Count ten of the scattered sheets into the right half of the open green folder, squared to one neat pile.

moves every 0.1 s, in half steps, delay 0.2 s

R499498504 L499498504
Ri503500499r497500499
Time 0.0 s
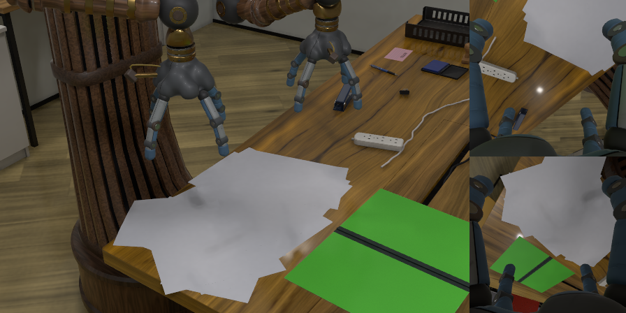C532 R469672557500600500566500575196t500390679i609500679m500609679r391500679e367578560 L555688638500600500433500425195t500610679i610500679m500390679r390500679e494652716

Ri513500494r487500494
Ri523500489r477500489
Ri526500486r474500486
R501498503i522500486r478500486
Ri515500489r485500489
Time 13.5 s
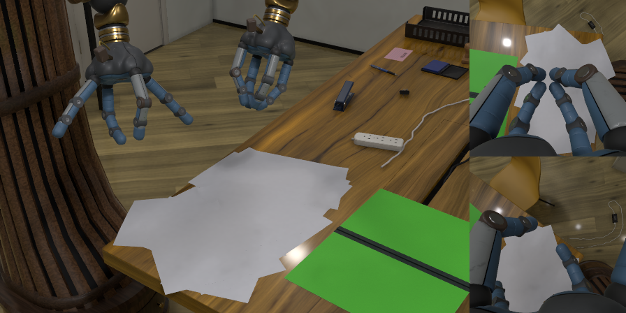C532 R444655523514584448436548560050t500465679i646500657m500534679r354500657e357547509 L506661571471581449410458486014t500517679i517500679m500483679r483500679e492622705

R499548502e506550500 L499548504e498544493
R499548504e506552500 L499550504e498542495
R499542504e504546499 L499542504e500538494
R499538502e504542501 L499538504e500538494
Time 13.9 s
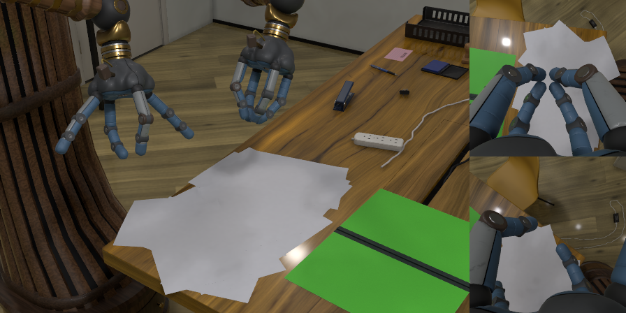C532 R444665523513584448436548560050t500465679i646500657m500534679r354500657e358558509 L506672571470581449410458486014t500517679i517500679m500483679r483500679e492631705

R499538502e504544501 L499538504e500538494
R499536504e504542501 L497536501e503536492
R499536504e504542501 L497536501e503538492
R499540502e504544501 L499540502e500540494
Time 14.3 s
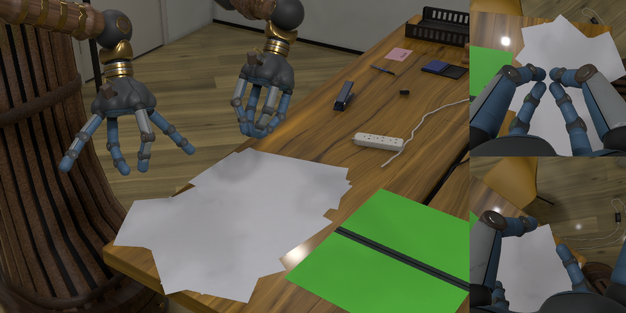C532 R444673523514584448436548560050t500465679i646500657m500534679r354500657e358564509 L506680571470581449410458486014t500517679i517500679m500483679r483500679e492638705

R499542502e504546501 L499542502e500540494
R499538502e504544501 L499538502e502538494
R499538502e504544501 L499538504e502538494
R497540503e504544501 L499540504e500538494
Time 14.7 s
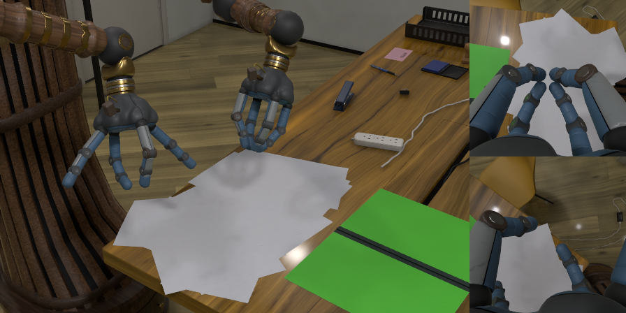C532 R444683523514584448436548560050t500465679i646500657m500534679r354500657e358576509 L506690571470581449410458486014t500517679i517500679m500483679r483500679e492650704

R497538503e504542501 L499538504e500538494
R499536502e504542501 L499536502e502538494
R499540502e504546501 L499540502e502540494
R499542502e504548501 L497544501e500542494
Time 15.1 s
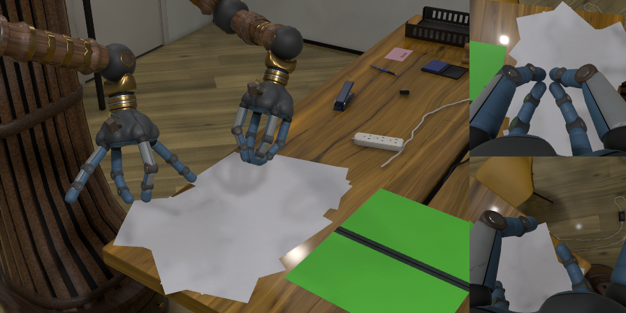C532 R444692523514584448436548560050t500465679i646500657m500534679r354500657e358585509 L506699571470581449410458486014t500517679i517500679m500483679r483500679e492659705

R499540502e504546501 L497542501e500540494
R499536502e504544501 L499538502e502538494
R499538504e504544501 L499538504e502538494
R499540504e504544501 L499538504e500540494
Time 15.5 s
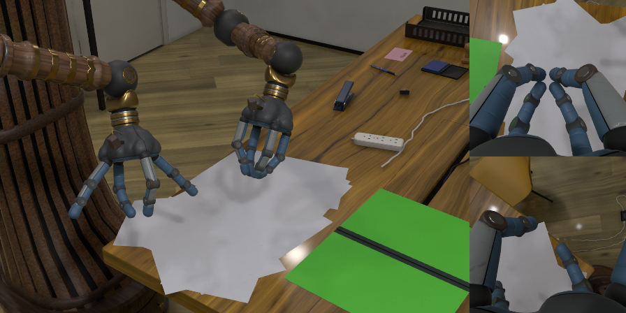C532 R444702523513584448436548560050t500465679i646500657m500534679r354500657e358594509 L506709571470581449410458486014t500517679i517500679m500483679r483500679e492668704

R499536502e504542501 L499534502e502538494
R499526502e502536501 L499526502e505534493
R499516502e502524501 L499516502e504522495
L499508502
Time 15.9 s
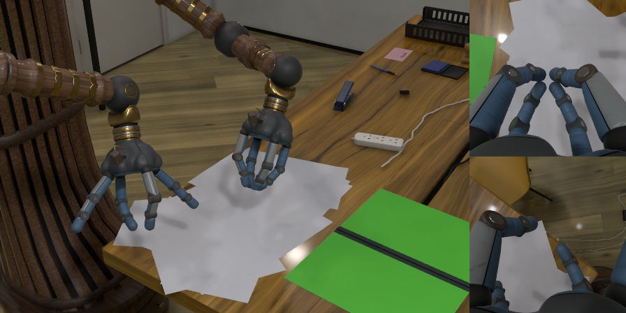C532 R444710523514584448436548560050t500465679i646500657m500534679r354500657e358603509 L506717571470581449410458486014t500517679i517500679m500483679r483500679e492677704

hold
L497500503
hold
R499502502
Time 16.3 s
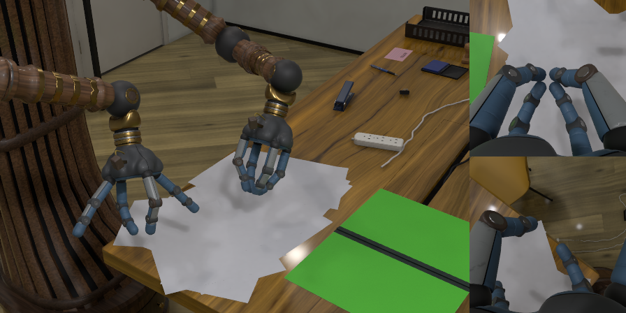C532 R444711523514584447436548560050t500465679i646500657m500534679r354500657e357603509 L506719571470581449410458486014t500517679i517500679m500483679r483500679e492678704

hold
R497502501 L496500492
R497504501500502500500 L488504479
R497510501497506501500 L477508456
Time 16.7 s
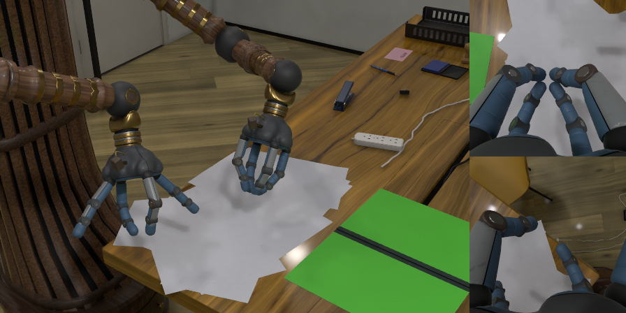C532 R444712523514584448436548560050t500465679i646500657m500534679r354500657e358604509 L506719571470581449410458486014t500517679i517500679m500483679r483500679e492678704

R498518499497508503500 L470512434
R500524500497510503500 L464516422e495484428
R498528499496512505500 L461518417e492482425
R498532499496512505500 L461516417e485482421
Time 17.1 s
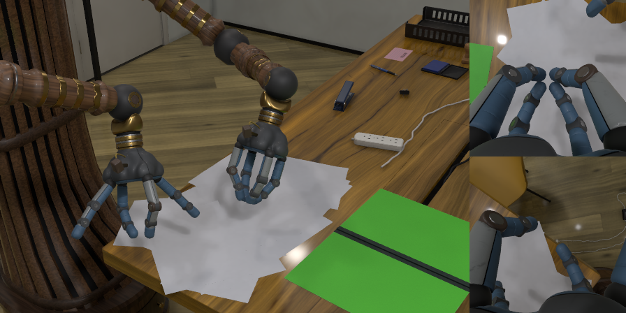C532 R443715523510583446438548563050t500465679i646500657m500534679r354500657e361607510 L501721559470581449410458486014t500517679i517500679m500483679r483500679e491676692

R498532499496512505500 L461514417e482482419
R497534501497512503500 L461516417e478480418
R497534501497510503500 L461518417
R498536499497508503500 L463520417
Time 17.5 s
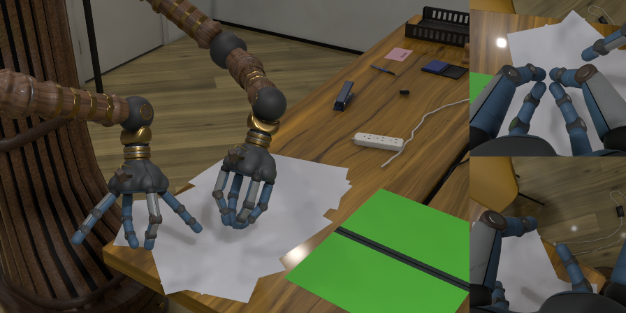C532 R443723522501582443443547567050t500465679i646500657m500534679r354500657e367614511 L492725540470581450410458486014t500517679i517500679m500483679r483500679e488672675

R498538499499506504500 L463524419
R499536502 L465532424
R499530502 L468542434
R499526504 L477548458
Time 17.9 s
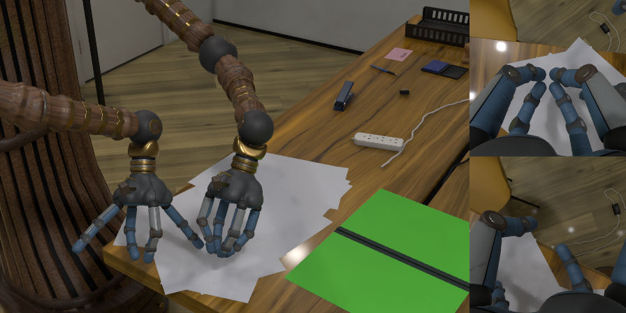C532 R442731521496582442446547570050t500465679i646500657m500534679r354500657e371621513 L484731521470581450410458486014t500517679i517500679m500483679r483500679e479667656

R499520504 L489550483
R501512504498500499500 L499542497
R501508504 L501528503
L501512504e493492489
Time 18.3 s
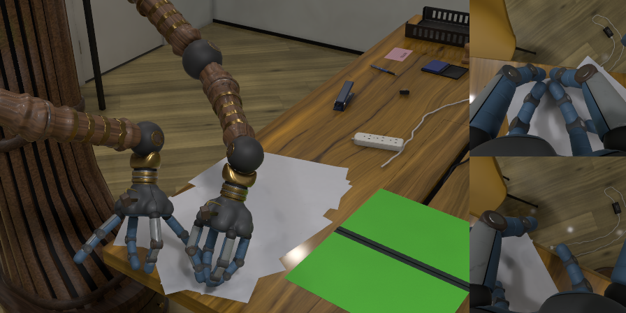C532 R442737521496582442446547570050t500465679i646500657m500534679r354500657e371624514 L480740513470581450410458486014t500517679i517500679m500483679r483500679e472666648

hold
hold
hold
Lm499498501
